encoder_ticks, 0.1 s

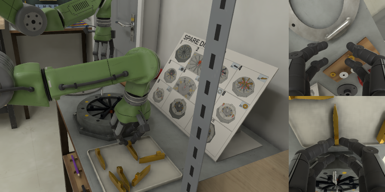R joints -4 -17 38 76 155 120 -42, 421 -101 38, -4 28 -96, -99 -12 0, 6, tips 19 -11 147, 18 11 147, -18 11 146, -18 -12 146. L joints 26 -13 49 70 129 136 -18, 437 371 109, 0 0 -100, 52 85 0, 34, tips 18 25 147, 18 -25 147, -18 -25 147, -18 25 147. Torso joints 818. Base. Camera 257 -685 472, 30 84 -44, 95 -31 6
1999,1851,2478,2918,3814,3419,1572,6,19,-11,147,18,11,147,-18,11,146,-18,-12,146,2342,1906,2611,2844,3512,3599,1838,34,18,25,147,18,-25,147,-18,-25,147,-18,25,147,818,0,0,2048

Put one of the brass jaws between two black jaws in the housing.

1999,1851,2478,2918,3814,3419,1572,0,19,-9,147,18,8,147,-18,8,146,-18,-7,146,2343,1905,2611,2845,3512,3599,1838,34,18,25,147,18,-25,147,-18,-26,146,-18,25,146,818,0,0,2048
